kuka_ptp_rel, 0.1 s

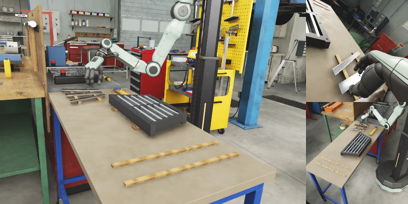R joints -9 18 103 31 -96 -44, 586 201 83, 0 2 -100, 44 90 2, 49, tips 19 22 149, 31 90 151, 8 90 150, -13 49 79. Torso joints 685. Base. Camera 206 1646 398, 1 -96 -28, -100 -3 5

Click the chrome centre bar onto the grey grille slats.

PTP_REL {A1 0.11, A2 1.78, A3 -3.16, A4 1.53, A5 -0.94, A6 -3.92}
GRIP(48.8)
